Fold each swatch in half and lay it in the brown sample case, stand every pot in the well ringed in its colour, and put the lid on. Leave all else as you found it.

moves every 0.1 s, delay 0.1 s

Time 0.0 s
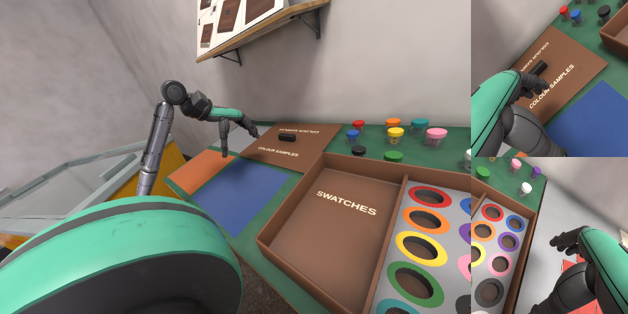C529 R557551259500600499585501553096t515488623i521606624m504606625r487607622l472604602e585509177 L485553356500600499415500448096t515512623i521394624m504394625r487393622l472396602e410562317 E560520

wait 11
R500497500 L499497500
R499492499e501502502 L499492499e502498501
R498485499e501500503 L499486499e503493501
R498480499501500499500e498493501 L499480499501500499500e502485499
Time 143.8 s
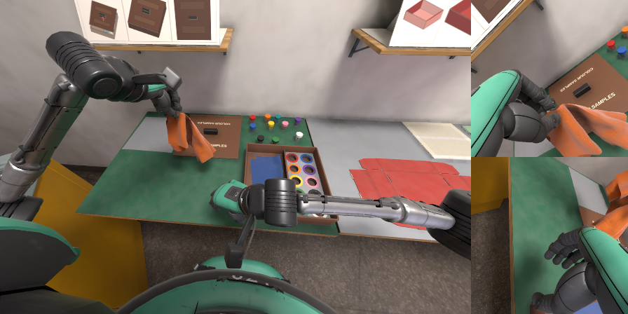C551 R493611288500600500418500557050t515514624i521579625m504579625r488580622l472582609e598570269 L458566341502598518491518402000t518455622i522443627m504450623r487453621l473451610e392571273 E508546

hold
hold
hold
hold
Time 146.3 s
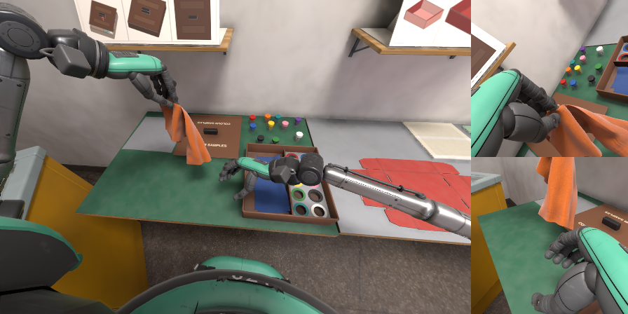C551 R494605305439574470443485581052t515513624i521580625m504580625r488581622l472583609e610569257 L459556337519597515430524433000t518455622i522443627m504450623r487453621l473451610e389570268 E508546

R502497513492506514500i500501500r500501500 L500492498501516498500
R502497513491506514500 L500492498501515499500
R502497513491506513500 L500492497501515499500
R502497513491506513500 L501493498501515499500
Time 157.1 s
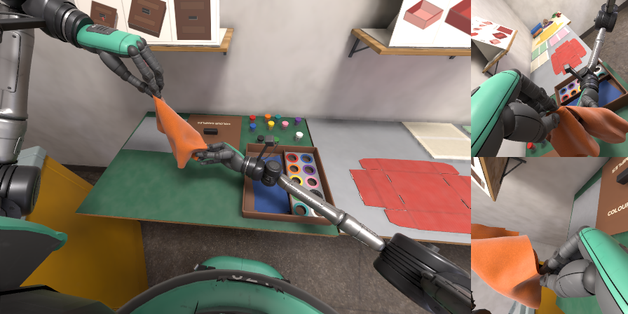C551 R472591327407478470465522591000t513541625i520550625m503550626r488547621l472549610e583592258 L452547334532595497406532508000t517455622i522444627m504450623r487453621l473451610e393563281 E508546

R509488507509490493500 L489507502e493498492
R508487507509490492500 L489507502e495500494
R509486507509490491500 L490509501500500499500
R509484507509491490500 L490509501
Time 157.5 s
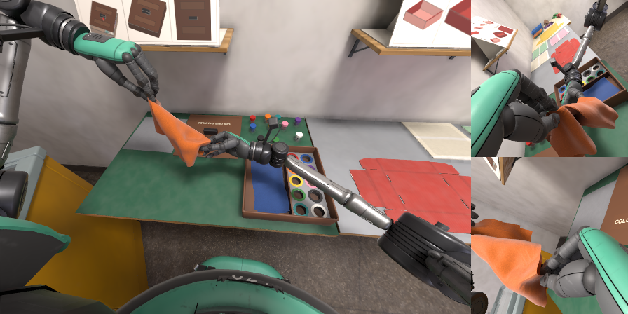C551 R475587329411490457455516588000t513541625i520550626m503550626r488547621l472549610e585586264 L448550335533594497406533508000t517455622i522444627m504450623r487453621l473451610e391562279 E508546

R508482507509492488500 L490508502
R507481505508492487500 L491509502500500500500
R508480505508494486500 L491510502500500499500
R508480505508495485500 L491511502500499498500
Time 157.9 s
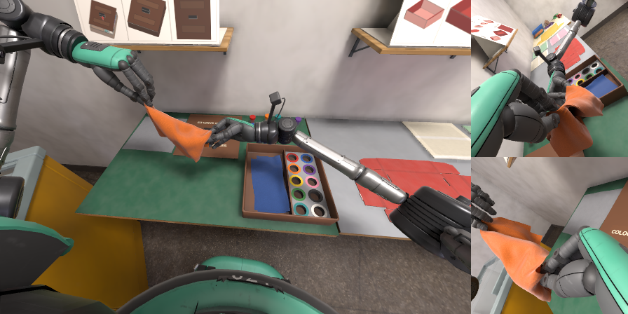C551 R480580331417513446448514584000t513541625i520550626m503550626r488547621l472549610e589572275 L444554336534594497406534508000t517455622i522444627m504450623r487453621l473451610e390564276 E508546

R506479504509497485500 L491512502500499497500
R505479504509499484500 L491513502500499497500
R503479503509500484500 L492514501500499498500
R503479503508502484500e507459511 L493514501500499498500
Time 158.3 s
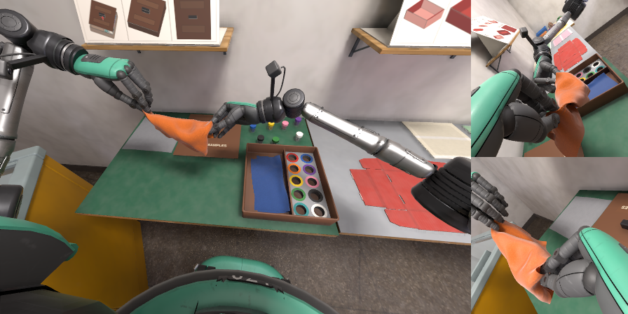C551 R482574333423534447448515584000t513541625i520550626m503550626r488547621l472549610e592562279 L441559337538592498408538507000t517455623i522444627m504450623r487453621l473451610e389566273 E508546

R501480502508504485500e506459509 L494513501500499498500
R500480501509505485500e505459507 L495513501499499498500
R499481501509506486500 L496513501500499498500
R499481501509508487500 L498512500500499497500
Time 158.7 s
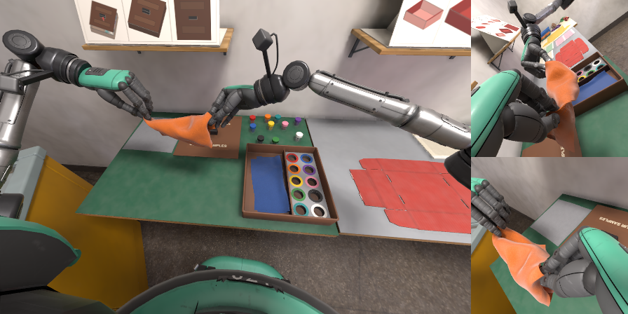C551 R483566335431558458458514589000t513541625i520550626m503550626r488547621l472549610e595542283 L438565337541591498409541505000t517455623i522444627m504450623r487453621l473451610e389569270 E508546

R498482500509509488500 L500511500500498497500
R498483500509509489500 L501511499500498498500
R497484500508510490500 L502511499500499498500
R497485499508510491500 L503511499500499497500
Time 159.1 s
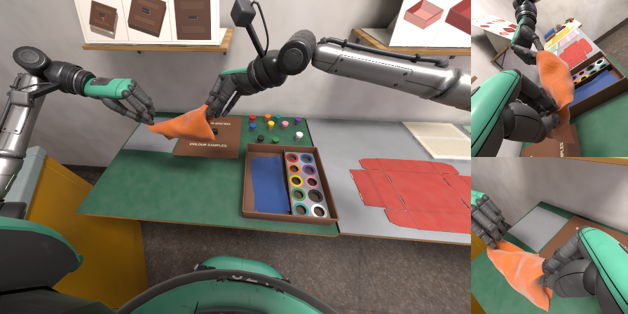C551 R482561336436572473470509595000t513541625i520550626m503550625r488547621l472549610e595532284 L439569337544590499410544503000t517455623i522444627m504450623r487453621l473451610e389571268 E508546

R497486499508510492500 L503510500500498497500
R497487499508510493500 L504509500
R497487499507510495500 L504508499500499498500
R497488499507509496500 L504508499500499498500
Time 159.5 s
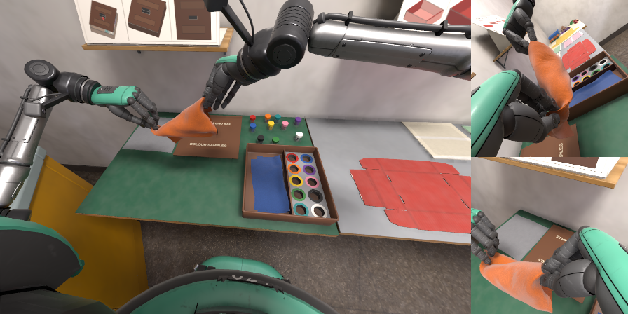C551 R481555336441580490484501599000t513541625i520550626m503549625r488547621l472549610e593522284 L440573337547588500412547501000t517455623i522444627m504450623r487453621l473451610e390574266 E508546

R497490499507508496500e492484501 L504507499500499498500
R497492499506508497500 L504506500500499499500
R498495499
hold
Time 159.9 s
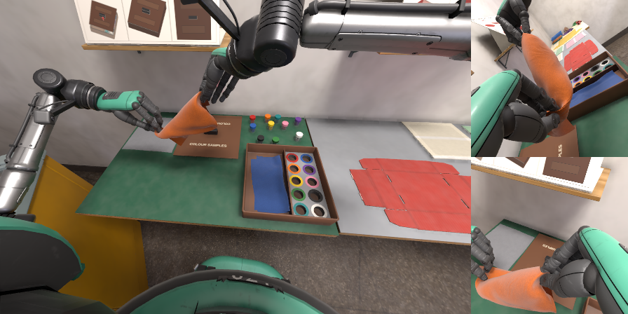C551 R480552337445583504496492600000t513541625i520550626m503549625r488547621l472549610e590516285 L442576337550587500413550500000t517455623i522444627m504450623r487453621l473451610e391576264 E508546

hold
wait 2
L500500499
hold
Lt499493496i498512495m500499500r500497501l499496500
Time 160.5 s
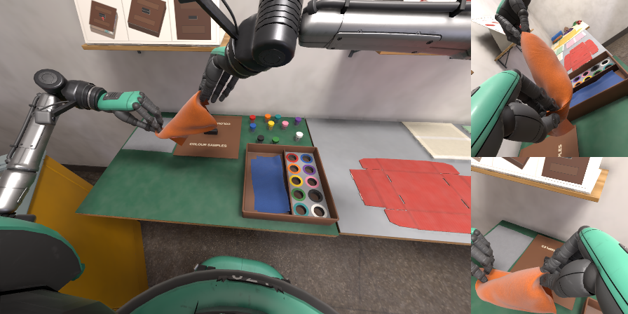C551 R480552337445583504496492600000t513541625i520550626m503549625r488547621l472549610e590516285 L442576337549587500413549500000t517455623i522444627m504450623r487453621l473451610e391577264 E508546

Lt498504500i499502498m500493501r500492500l499490500
Lt498512502i499495499m500489502r500490500l499488500
Lt498513503i499494499m500489502r501492500
Lt499511502m500494501r500492500l500494500
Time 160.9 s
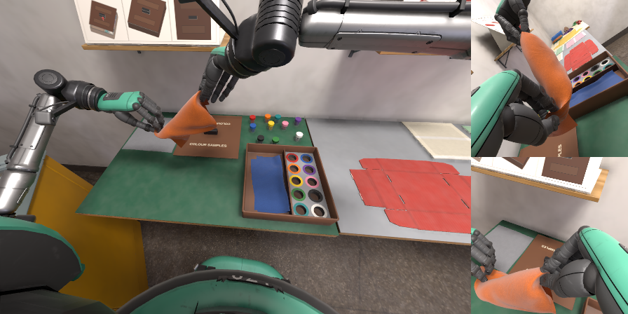C551 R480552337445583504496492600000t513541625i520550626m503549625r488547621l472549610e590516285 L442576337549587500413549500005t515462623i521442626m504442625r487444621l472441610e391577264 E508546

Lt500504500l501496500
hold
Lt500501500i500498500m500499500r500497500l501497500
Lt500507500i500493500m500493500r500492500l500492500
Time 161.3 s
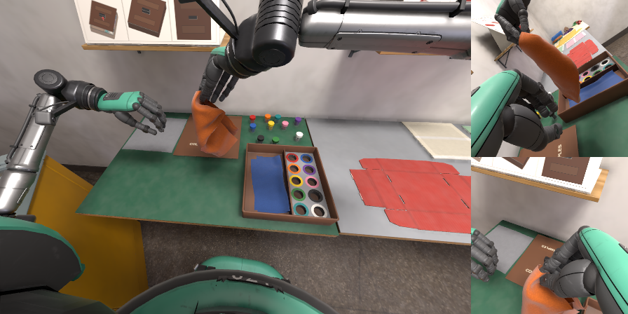C551 R480552337445583504496492600000t513541625i520550626m503549625r488547621l472549610e590516285 L442576337550587500413550500016t515469624i521438626m504438625r487438621l472436610e391577264 E508546

hold
hold
hold
hold
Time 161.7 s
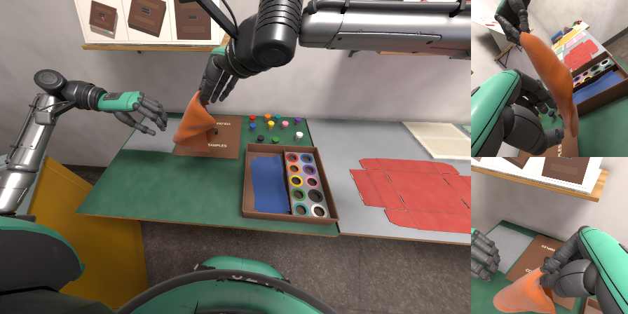C551 R480552337445583504496492600000t513541625i520550626m503549625r488547621l472549610e590516285 L442576337550587500413550500029t515475624i521431626m504431625r487431621l472429610e391577264 E508546

L499499500t500501500i500499500m500499500r500499500l500499500
L494497501
L488494501t500502500i500498500m500498500r500498500l500498500
L483492501
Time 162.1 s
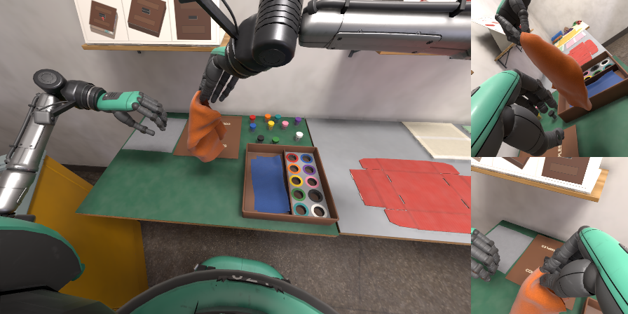C551 R480552337445583504496492600000t513541625i520550626m503549625r488547621l472549610e590516285 L441576337549587500413549500030t515476624i521430626m504430625r487430621l472428610e391576264 E508546

L480493501t500502500i500498500m500498500r500498500l500498500
L479494502
L479495502500499499500t500502500i500498500m500498500r500498500l500498500
L479497501500497499500
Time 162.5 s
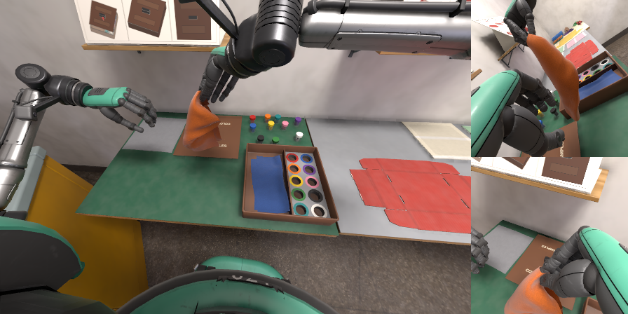C551 R480552337445583504496492600000t513541625i520550626m503549625r488547621l472549610e590516285 L433573338550587500413550500034t514478624i521428626m504428625r487428622l472426610e389574265 E508546

L480501500500494498500t501502500i500498500m500498500r500498500l500498500e494497490
L481503499501492498500
L482506498501491498500t500502500i500498500m500498500l500498500
L484508497500491497500r500499500
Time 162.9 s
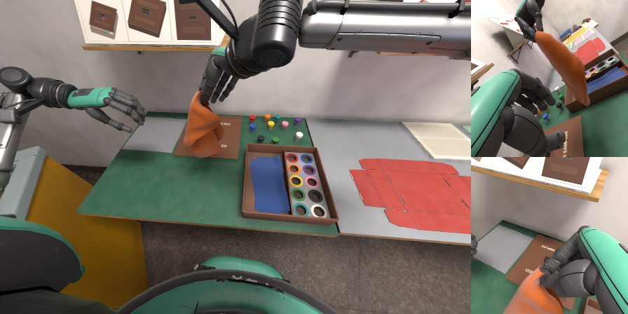C551 R480552337445583504496492600000t513541625i520550626m503549625r488547621l472549610e590516285 L425573338552585504415552494038t515480624i521426626m504426626r487425622l472424610e387573261 E508546

L486510497500492497500t500502500i500498500r500498500l500498500
L488512497500493498500i500499500
R500499500 L490513497500493498500t500502500i500499500m500498500r500498500l500498500
L492512497500494499500i500499500
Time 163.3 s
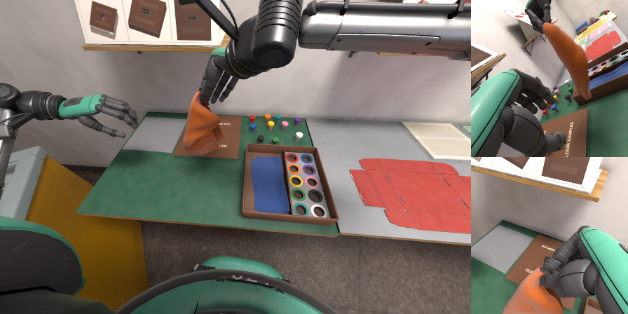C551 R480552337445583504496492600000t513541625i520550626m503549625r488547621l472549610e590516285 L419577338555583511418556484042t515481624i521424626m504425626r487424622l472422610e388577255 E508546

L494510497501495499500
L497506498
hold
hold
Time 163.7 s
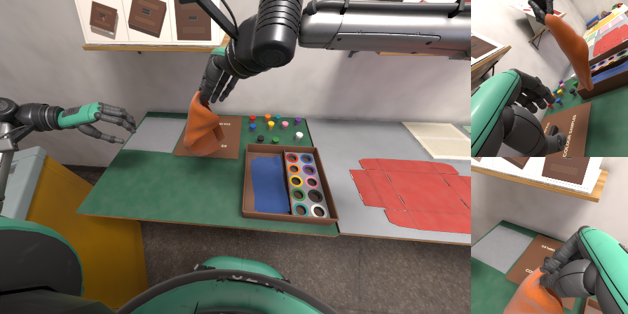C551 R480552337445583504496492600000t513541625i520550626m503549625r488547621l472549610e590516285 L417581337555582515421557479044t515483624i521423626m504423626r487423622l472421610e389580251 E508546

hold
hold
hold
L501499499
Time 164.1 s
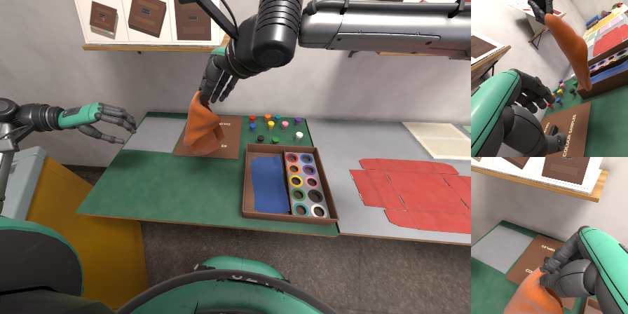C551 R480552337445583504496492600000t513541625i520550626m503549625r488547621l472549610e590516285 L417582337555582515421557479045t515483624i521423626m504423626r487423622l472421610e389580251 E508546

hold
hold
hold
hold
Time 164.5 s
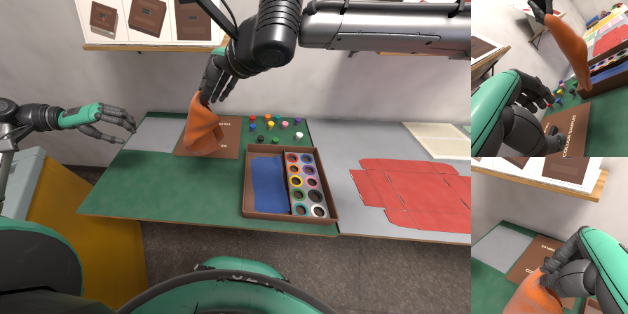C551 R480552337445583504496492600000t513541625i520550626m503549625r488547621l472549610e590516285 L417581337555582515421557479045t515483624i521423626m504423626r487423622l472421610e389580251 E508546

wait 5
R500476500
R500452499
R500437499e494472493
R500452498e494479495
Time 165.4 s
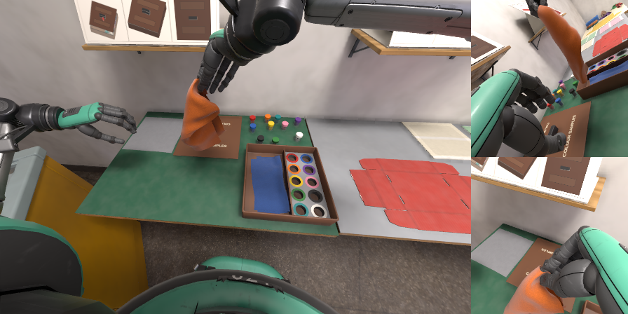C551 R480542337445583504496492600000t513541625i520550626m503549625r488547621l472549610e589513284 L417581337555582515421557479045t515483624i521423626m504423626r487423622l472421610e389580251 E508546

R500520500e501507502
R500588502e507536510
R501586501500500500500
R501528500
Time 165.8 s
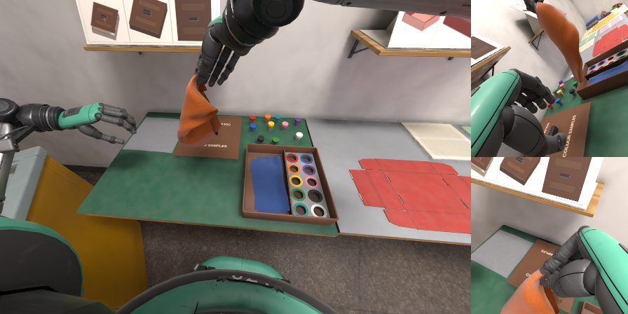C551 R480547337445584504496492600000t513541625i520550626m503549625r488547621l472549610e590514285 L417581337555582515421557479045t515483624i521423626m504423626r487423622l472421610e389580251 E508546

R500446499
R499406497e492459490
R499471497e498485496
R500566499e503525507 L500500500
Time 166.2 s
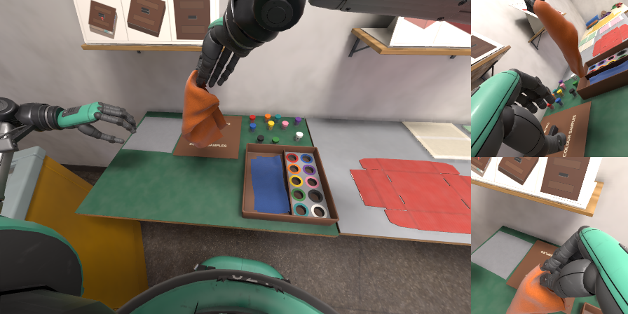C551 R480533337445583506496491600000t513541625i520550626m503549625r488547621l472549610e589509283 L417581337555582515421557479045t515483624i521423626m504423626r487423622l472421610e389580251 E508546

R501584502
R501529501
R500447500
R499406496e493460490
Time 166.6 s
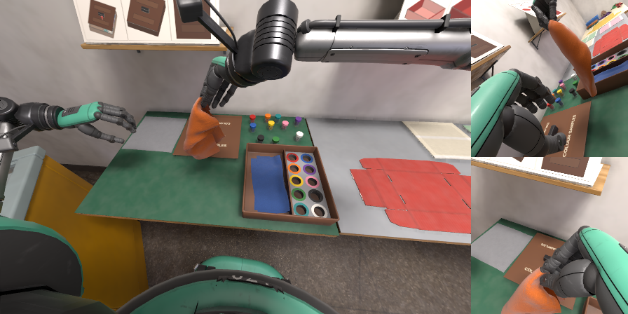C551 R480555336445583504496492600000t513541625i520550626m503549625r488547621l472549610e590517284 L417581336555582515421557479045t515483624i521423626m504423626r487423622l472421610e388579250 E508546

R499471496e498485496
R500566499e503525507
R501585502e505535509 L501502502499500500500e501503500
Le499499500
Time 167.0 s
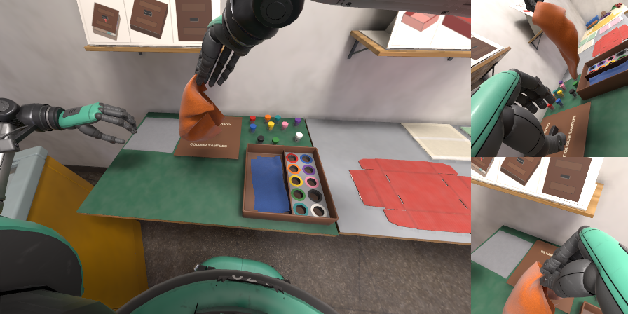C551 R481553337446584505496492600000t513541625i520550626m503549625r488547621l472549610e590517286 L417581337555582515421557479045t515483624i521423626m504423626r487423622l472421610e389580252 E508546

R500495500
R499483497
R499485497
hold
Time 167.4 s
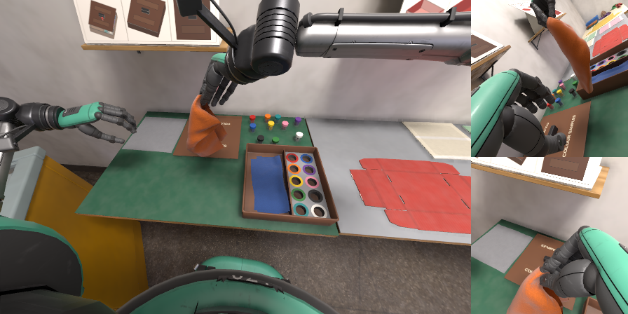C551 R480552337445583505496491600000t513541625i520550626m503549625r488547621l472549610e590515285 L417581337555582515421557479045t515483624i521423626m504423626r487423622l472421610e389579251 E508546

R501500501
hold
hold
hold
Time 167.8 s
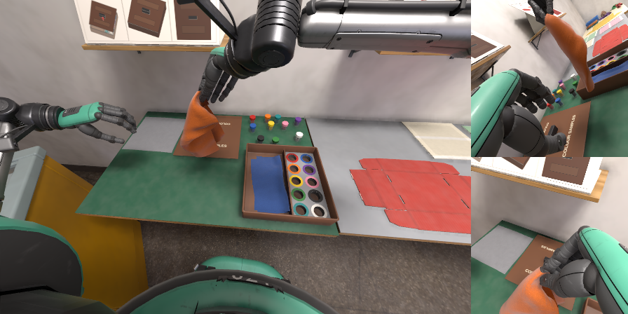C551 R480552337445583505496492600000t513541625i520550626m503549625r488547621l472549610e590515284 L417581337555582515421557479045t515483624i521423626m504423626r487423622l472421610e389579251 E508546

hold
hold
hold
hold
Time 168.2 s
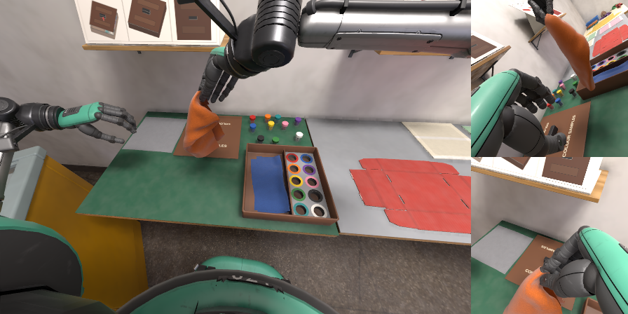C551 R480552337445583505496492600000t513541625i520550626m503549625r488547621l472549610e590515285 L417581337555582515421557479045t515483624i521423626m504423626r487423622l472421610e389579251 E508546

hold
hold
hold
hold
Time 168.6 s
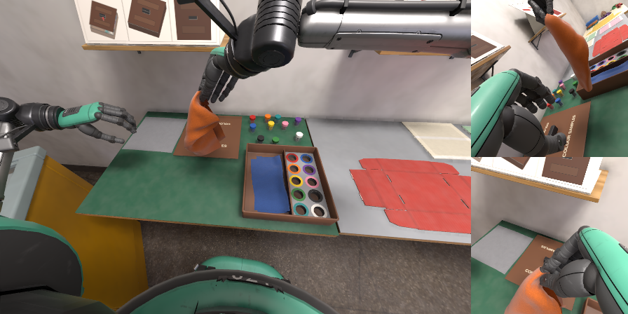C551 R480552337445583505496492600000t513541625i520550626m503549625r488547621l472549610e590515285 L417581337555582515421557479045t515483624i521423626m504423626r487423622l472421610e389579251 E508546

hold
hold
hold
hold
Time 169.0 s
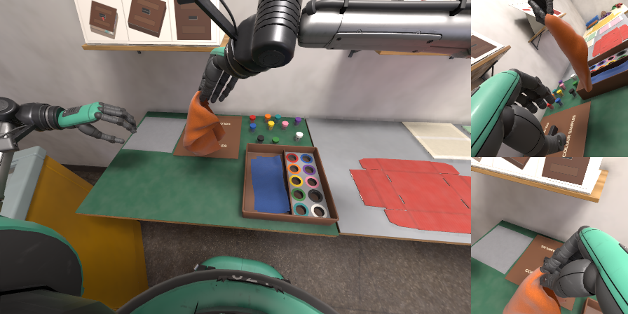C551 R480552337445583505496492600000t513541625i520550626m503549625r488547621l472549610e590515285 L417581337555582515421557479045t515483624i521423626m504423626r487423622l472421610e389579251 E508546

hold
hold
hold
hold
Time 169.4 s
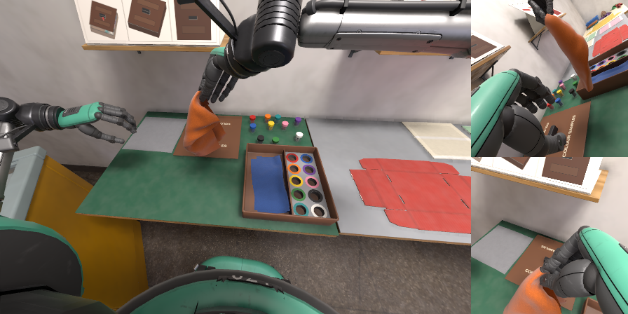C551 R480552337445583505496492600000t513541625i520550626m503549625r488547621l472549610e590515285 L417581337555582515421557479045t515483624i521423626m504423626r487423622l472421610e389579251 E508546

hold
hold
hold
hold
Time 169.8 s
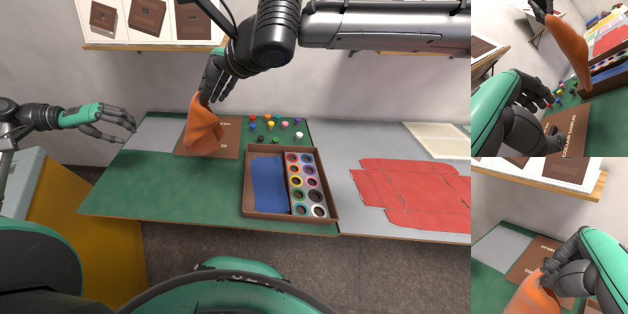C551 R480552337445583505496492600000t513541625i520550626m503549625r488547621l472549610e590515285 L417581337555582515421557479045t515483624i521423626m504423626r487423622l472421610e389579251 E508546

hold
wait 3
R502500501500503500500 L502501499498498498500
R503500501500506500500 L504501498496496496500
R503499501500507500500 L506502497494495494500
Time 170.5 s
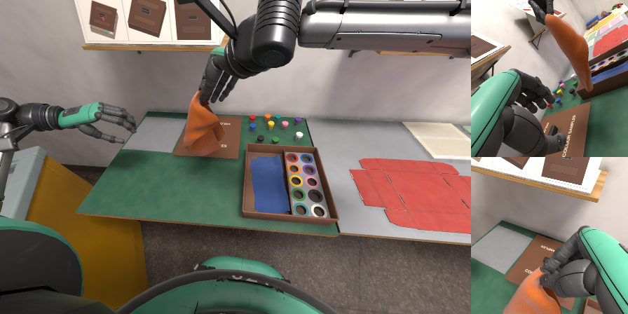C551 R481552337445583505497492600000t513541625i520550626m503549625r488547621l472549610e590515285 L417581337556582515421558478045t515483624i521423626m504423626r487423622l472421610e389580251 E508546

R504499501500508500500 L507502497493495493500
R504500501500509500500 L508503497492494493500
R505500502500510500500 L508503497492493493500
R505500502500510500500 L508503497491492492500
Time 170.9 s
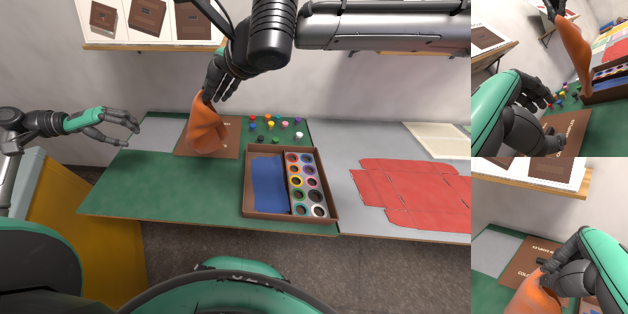C551 R482552338446583512510492599000t513541625i520550626m503549625r488547621l472549610e588514285 L421582335563577511430562464045t515483624i521423626m504423626r487423622l472421610e391583247 E508546

R505500502500511500500e494493501 L509504496490492491500
R505500502500512500500 L510504496490492491500
R506499502500513500500 L510504495490491490500
R506500502500513500500 L511505495489491490500
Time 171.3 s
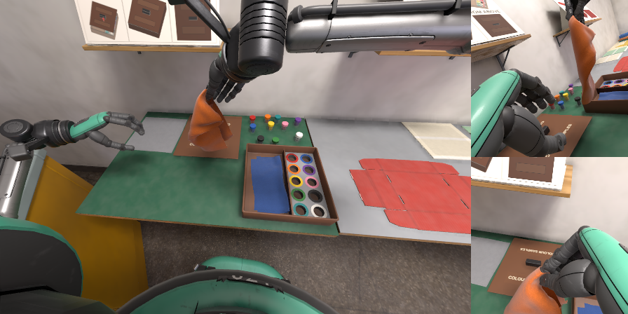C551 R485552339449583521526492596000t513541625i520550626m503549625r488547621l472549610e586512286 L425584334571570508443564448045t515483624i521423626m504423626r487423622l472421610e395587241 E508546

R506500503500513500500 L512505495489491490500
R506500503500514500500 L512505495489490489500
R506499503500515499500 L511505495488490489500
R506499502500515499500e486492503 L512505495487490489500
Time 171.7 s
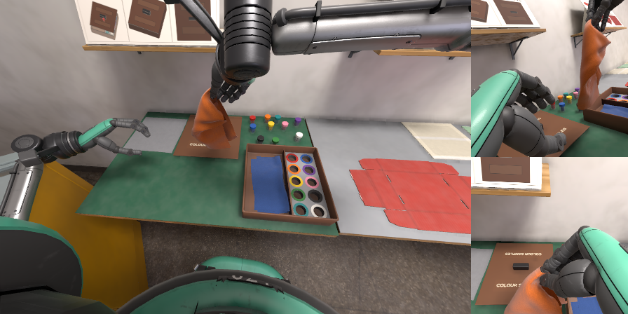C551 R487552341454583530544492589000t514541625i520550626m503549625r488547621l472549610e581511287 L430586332580560508461561431045t515483624i521423626m504423626r487423622l472421610e399591233 E508546

R506500503500515500500e486493502 L512505494488490489500e509505478
R506501503500515500500e487495503 L513506494488489488500e510504476
R506500503500514500500e486498504 L513505494488489488500
R506499503500514500500e485496503 L513505494488490489500
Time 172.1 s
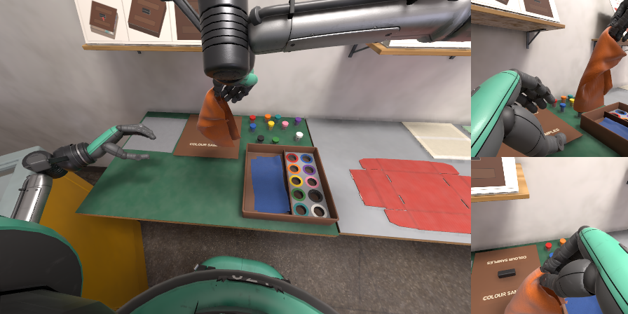C551 R490552342460583538560492580000t514541625i520550626m503549625r488547621l472549610e577509288 L435587330586550509478554418045t515483624i521423626m504423626r487423622l472421610e402592227 E508546

R506500503499515500500 L512505494488490489500
R506500503499514500500 L512505494488490489500
R506499503500514500500 L512505494488491490500
R506500503500513500500 L512505494489491490500
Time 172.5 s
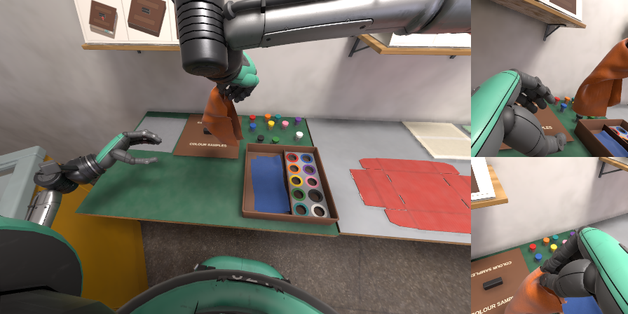C551 R493551344469584545575492566000t514541625i520550626m503549625r488547621l472549610e571507289 L440588328592537515498540408045t515483624i521423626m504423626r487423622l472421610e407593217 E508546

R505500503500513500500 L511505494489491490500
R505500503500512500500 L511504494490491490500
R504500503500512500500 L510504495491492491500
R504500503500511500500 L510503496491493492500
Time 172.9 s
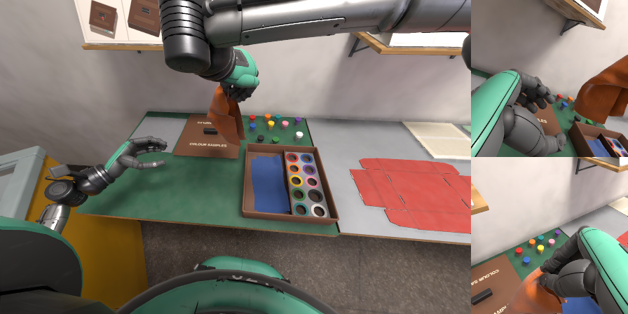C551 R495551345478584550585492552000t514541625i520550626m503548625r488547621l472549610e566508291 L445590326594527521515524404045t515483624i521423626m504423626r487423622l472421610e410592209 E508546

R504500502500510500500m501496498 L510503496491493493500
R504500502500510500500 L509503496492493493500
R504500502500509500500e490497500 L508503495493494493500
R503499502500508500500e492498500 L507503496494495494500
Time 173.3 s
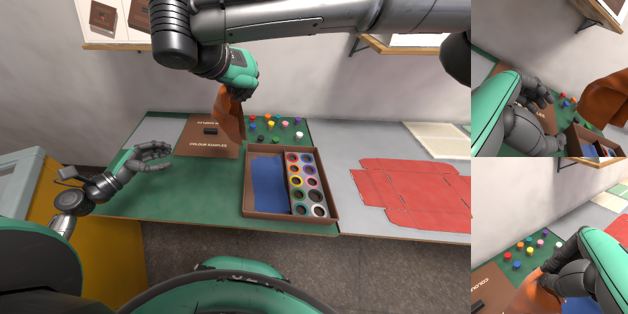C551 R497552346485584553592492538000t514541625i520551626m504548625r488547621l472549610e562509291 L448591325594520528526510404045t515483624i521423626m504423626r487423622l472421610e412590204 E508546

R503499502500506500500 L506502497495496495500
R501500501500504500500 L504501498497497497500
R501500501
hold
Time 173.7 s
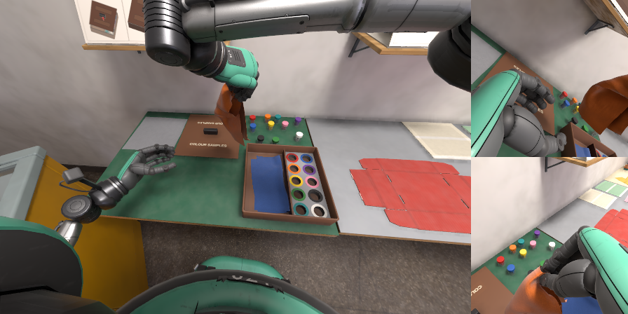C551 R499551347490584554595492530000t514541625i520551626m504548625r488547621l472549610e559508292 L451591324593515532533501405045t515483624i521423626m504423626r487423622l472421610e413588200 E508546

hold
hold
hold
hold
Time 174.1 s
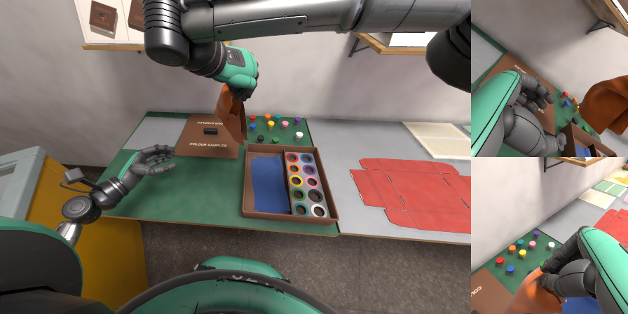C551 R499552347490583554595492529000t514541625i520551626m504548625r488547621l472549610e559508292 L451592324593515533533500406045t515483624i521423626m504423626r487423622l472421610e413588200 E508546

hold
R500500499499497499500
R500499499498494497500
R501499499498493496500
R501499500498493496500
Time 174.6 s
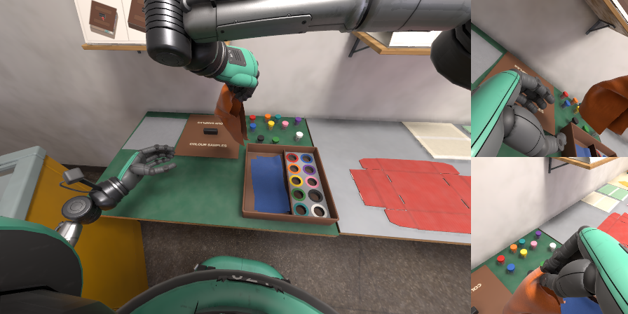C551 R498551347490585552593490535000t514541625i520551626m504548625r488547621l472549610e560508291 L451592324593515533533500406045t515483624i521423626m504423626r487423622l472421610e413588200 E508546

R500500500498492496500
R500499500498491496500
R500499499498491496500
R500499499497491496500
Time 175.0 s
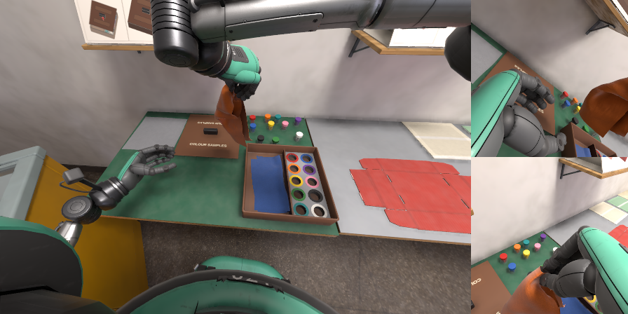C551 R499551347489587548587486547000t514541625i520551626m504548625r488547621l472549610e563507291 L451592324593515533533500406045t515483624i521423626m504423626r487423622l472421610e413588200 E508546

R500500499497490495500
R500499500497490495500e506495497
R500499499497490495500
R500499499497489495500
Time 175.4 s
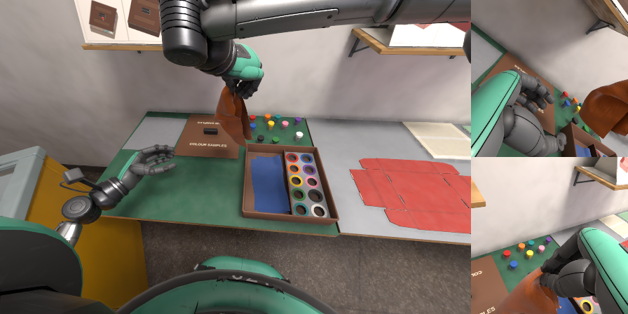C551 R499551346488589543580483558000t513541625i520551626m504549625r488547621l472549610e565506290 L451592324593515533533500406045t515483624i521423626m504423626r487423622l472421610e413588200 E508546

R500500499497488494500
R500499500497488494500
R500499499497488494500
R500499499497488494500
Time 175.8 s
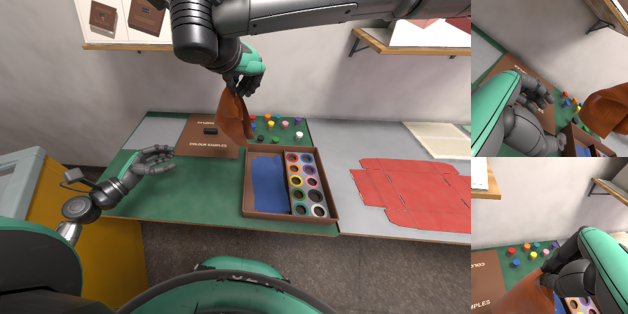C551 R498551346489592537567479571000t513541625i520550626m504549625r488547621l472549610e568505289 L451592324593515533533500406045t515483624i521423626m504423626r487423622l472421610e413588200 E508546

R499499499496487494500e508495496
R499499500496487494500
R500499500496487494500
R500500500496486493500
